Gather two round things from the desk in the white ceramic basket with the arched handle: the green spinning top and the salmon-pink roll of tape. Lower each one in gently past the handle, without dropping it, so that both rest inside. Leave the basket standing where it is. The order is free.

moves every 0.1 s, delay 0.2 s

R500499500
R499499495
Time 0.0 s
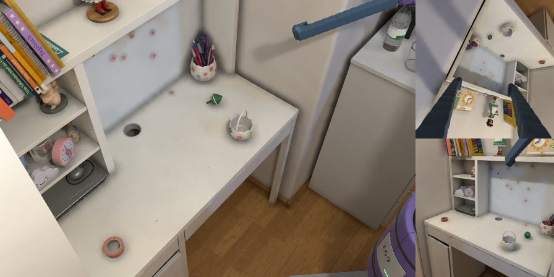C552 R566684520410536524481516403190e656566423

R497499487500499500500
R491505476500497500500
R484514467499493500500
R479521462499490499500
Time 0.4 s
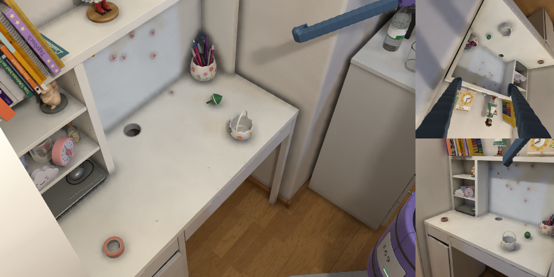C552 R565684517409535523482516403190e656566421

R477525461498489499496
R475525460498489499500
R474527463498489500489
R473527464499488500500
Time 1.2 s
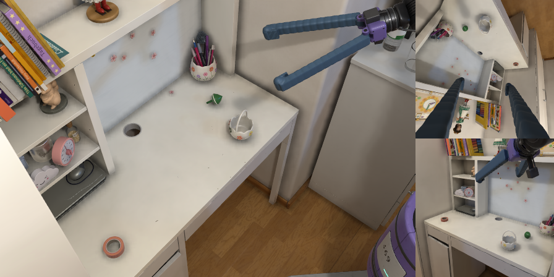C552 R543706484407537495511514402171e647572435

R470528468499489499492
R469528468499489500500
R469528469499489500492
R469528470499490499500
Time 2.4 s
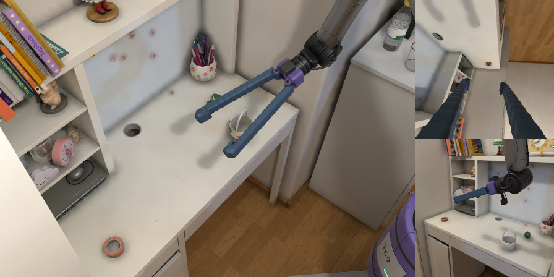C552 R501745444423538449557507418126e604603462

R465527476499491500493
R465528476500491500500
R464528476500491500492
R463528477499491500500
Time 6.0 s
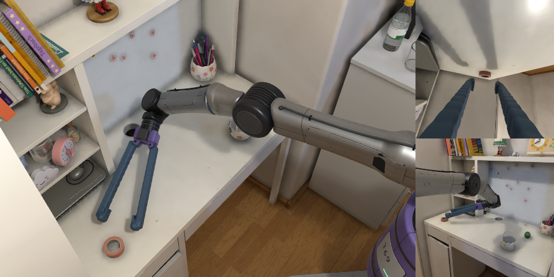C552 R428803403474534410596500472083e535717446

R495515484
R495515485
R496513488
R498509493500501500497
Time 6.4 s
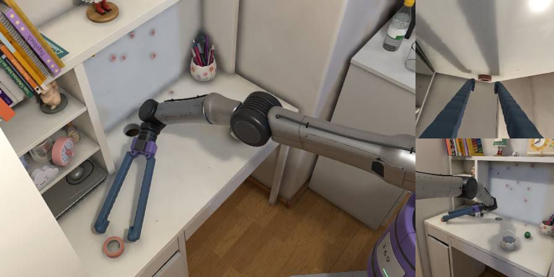C552 R425810397474534410596500473083e534722442

R500506497
R500502498
hold
R500498500
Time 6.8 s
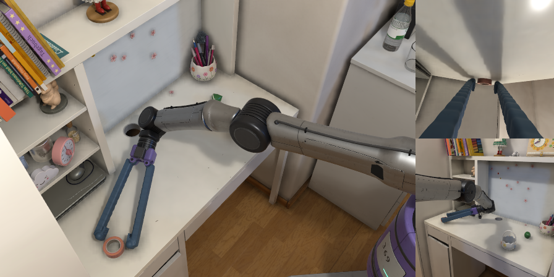C552 R424814394474534410596500472080e533726440

hold
R501498500500500500466
R501498500
hold
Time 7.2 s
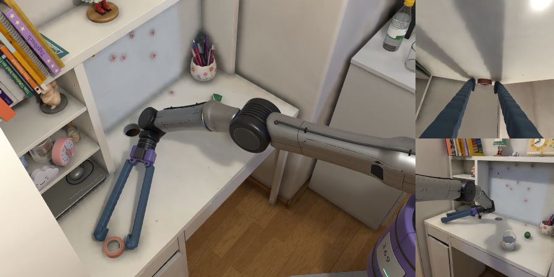C552 R424814393474534410596500472079e533726439

hold
R501499499500500500491
hold
R500499500
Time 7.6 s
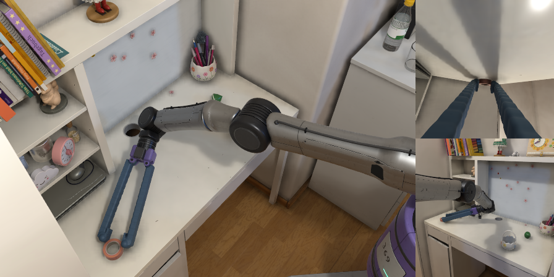C552 R424814394474534410596499472049e533726440

R500499500500500501504
hold
hold
hold
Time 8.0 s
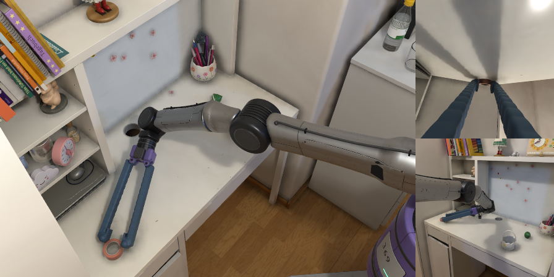C552 R424814393474534410596500472049e533727439

R501499500501500500529
hold
hold
hold
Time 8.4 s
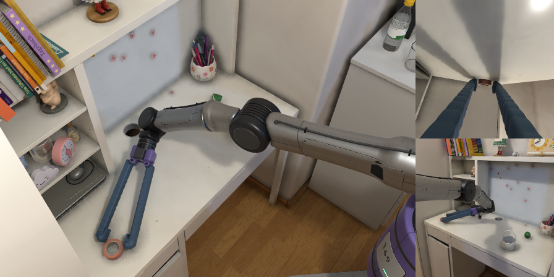C552 R424814393474534410596500472077e533726439

hold
hold
R500499498
R499499495500500500495
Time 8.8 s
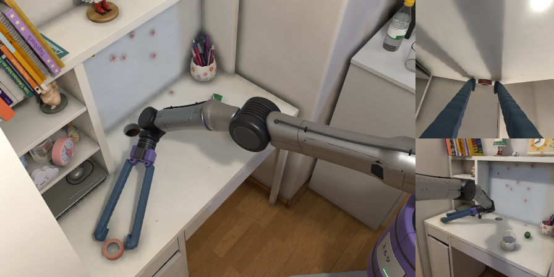C552 R424814393474535410596500472078e533725440

R499499494
R500498495
hold
hold
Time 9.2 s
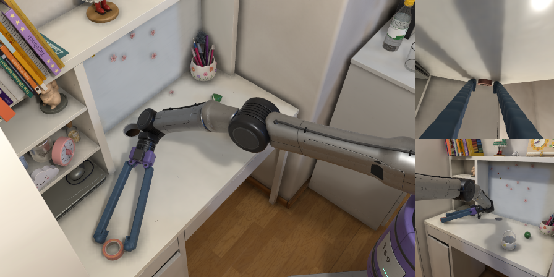C552 R424815392474535410596500472073e532725439

hold
R500498500500500500496
hold
hold
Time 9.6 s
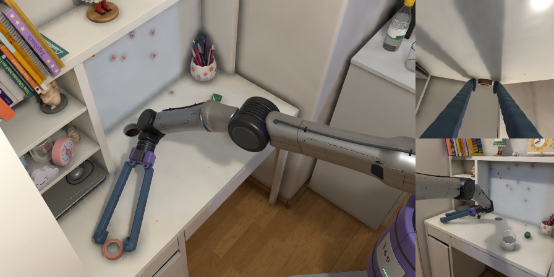C552 R424815391474535410596500472073e532724439

hold
R501498500500500500487
hold
hold
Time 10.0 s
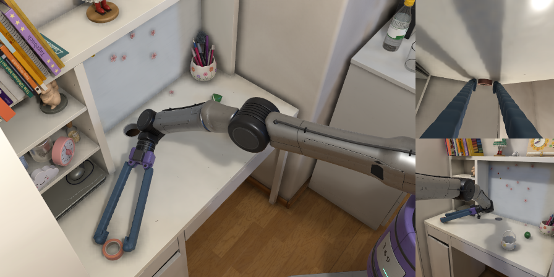C552 R423815391474535410596500472064e532724438

hold
hold
hold
hold
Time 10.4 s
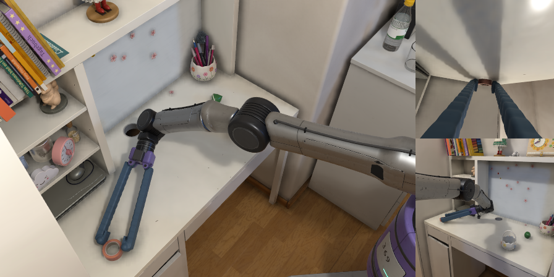C552 R423815391474535410596500472058e532724438

hold
R502494501
R505489503
R514482512502498501500
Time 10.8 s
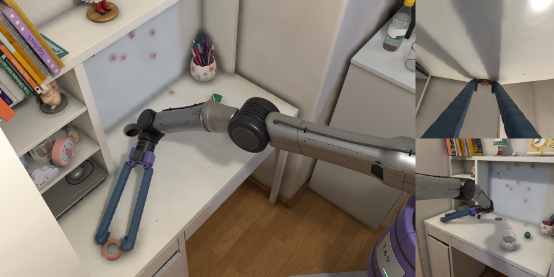C552 R424815391474535410596500472058e532724438

R524476521505496503500
R532474529510493504500
R537476533515490505500
R539479535517489505500
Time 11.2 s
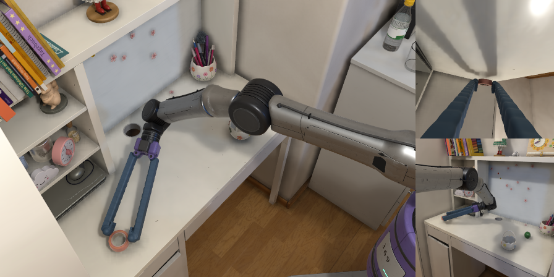C552 R431807398475537411597504475058e532710443

R540481536517488505500
R540482536517488505500
R540483537517488504500
R541484537517488504500
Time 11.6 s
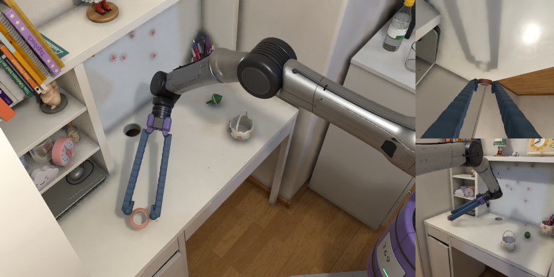C552 R447799413482555419598518490058e537680448

R541485537517487505500
R540485537517487505500
R540485538517488505500
R540486538517489504500
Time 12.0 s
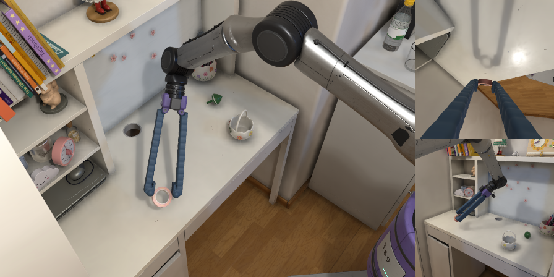C552 R464793429487572431596527510058e544655449

R541487538517489504500
R540487539517488505500
R540487538517488505500
R540488538517489504500
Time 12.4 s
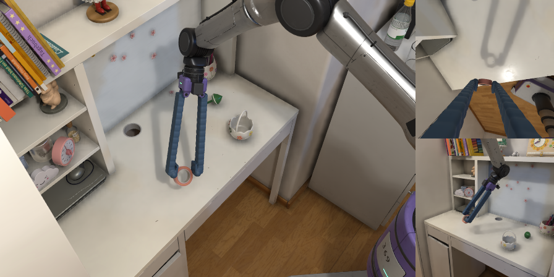C552 R481788445489585448590531531058e555632447

R540488538517489504500
R540488538517489504500
R540489539517489504500
R539489539517489504500
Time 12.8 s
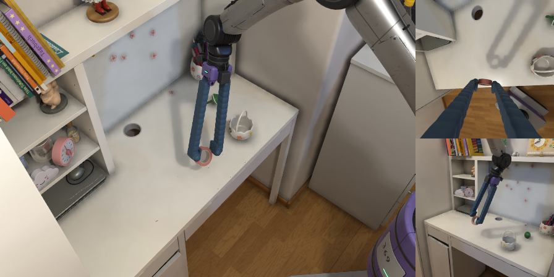C552 R498784461487594468581529551058e568612443

R539490539517490505500
R540490539517490505500
R539490539516490504500
R536492537516490504500
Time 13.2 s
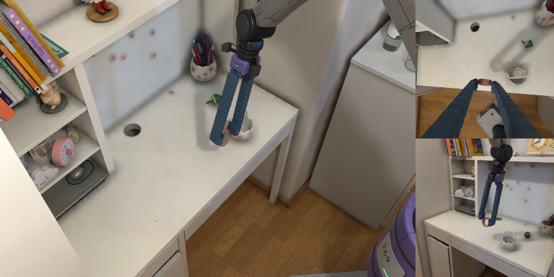C552 R515780478481597489569522569058e583597439

R534493535515491504500
R530494530513493503500
R524496524510494502500
R518499518508495501500
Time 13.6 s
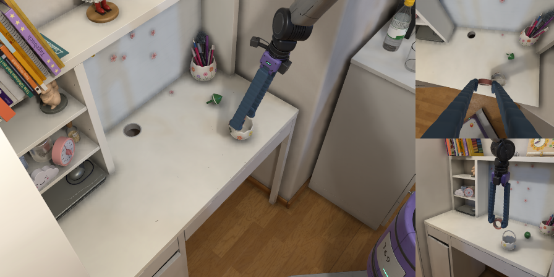C552 R531777494473596507558510581058e596587437

R517500516507496501500
R514500513506497501500
R511501511504498501500
R506502507503499500500
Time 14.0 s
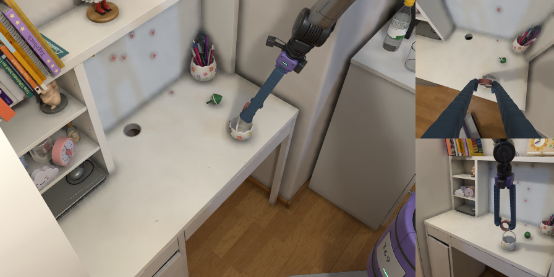C552 R538776502469594516551503586058e603585439

R504503504502499500500
hold
R501499500501500500500
R500499500
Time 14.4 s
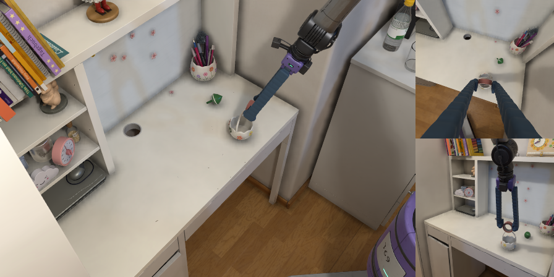C552 R541777504468593518550500587058e605585440

hold
hold
hold
hold
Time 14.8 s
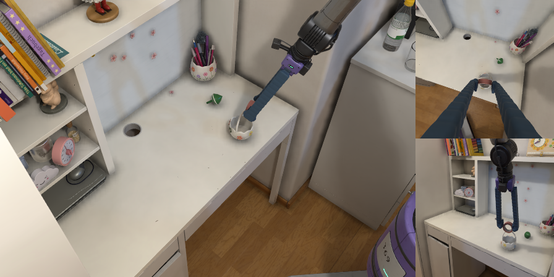C552 R541778505468593519550499587058e604585440

hold
R499499500
hold
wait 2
R500504501
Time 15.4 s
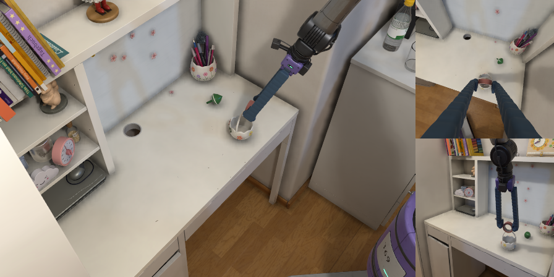C552 R540778505468593519550499587058e604585440

R499511502
R498520503
R497525504
R497526504
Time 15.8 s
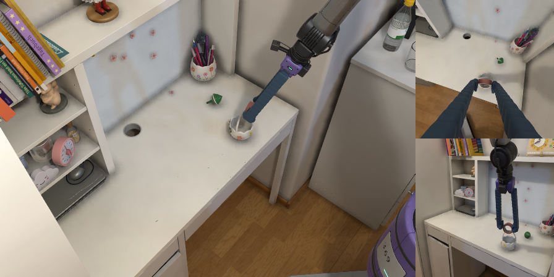C552 R540780505468593519550500587058e603587442

R497524504
R497521503
R496518503
R497516503
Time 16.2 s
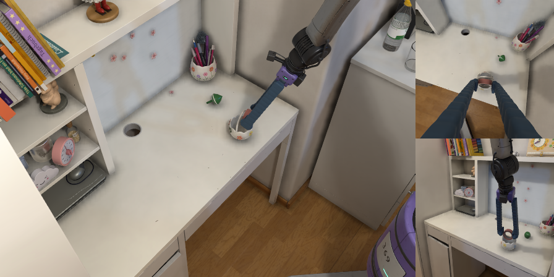C552 R539792506468593519550500587058e597595450

R498513502
R499510501
R499507501
R500505501
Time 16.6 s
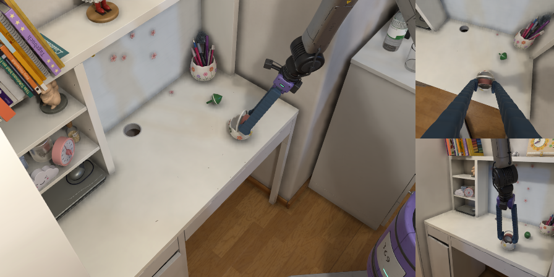C552 R537800507468593519550500587058e594602454

R500503500
hold
hold
hold
